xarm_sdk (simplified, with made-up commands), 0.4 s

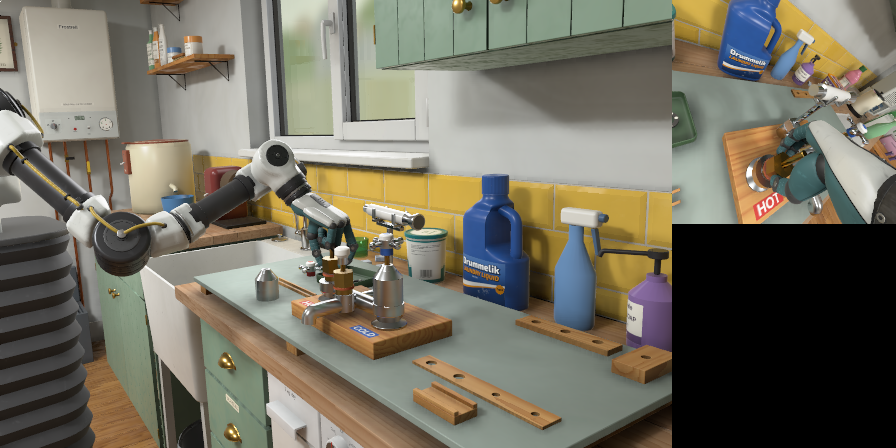R 507 -533 148, 1 1 -100, 57 -82 0, 28, tips 15 25 124, 23 69 126, 6 68 125, -10 41 57, -22 40 52. Base. Camera -172 -1388 416, 62 76 -18, 77 -64 -4
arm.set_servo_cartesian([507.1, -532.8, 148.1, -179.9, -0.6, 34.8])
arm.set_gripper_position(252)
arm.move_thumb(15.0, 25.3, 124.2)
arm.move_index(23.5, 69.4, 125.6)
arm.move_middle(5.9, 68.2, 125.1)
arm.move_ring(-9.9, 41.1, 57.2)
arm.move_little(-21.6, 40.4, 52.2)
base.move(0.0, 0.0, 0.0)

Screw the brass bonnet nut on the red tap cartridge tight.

arm.set_servo_cartesian([507.8, -532.2, 148.8, -179.9, 0.0, -17.4])
arm.set_gripper_position(119)
arm.move_thumb(17.2, 47.6, 117.5)
arm.move_index(22.1, 57.2, 122.6)
arm.move_middle(5.5, 57.8, 121.7)
arm.move_ring(-9.8, 43.5, 55.5)
arm.move_little(-21.8, 41.9, 50.7)
base.move(0.0, -0.1, 0.0)
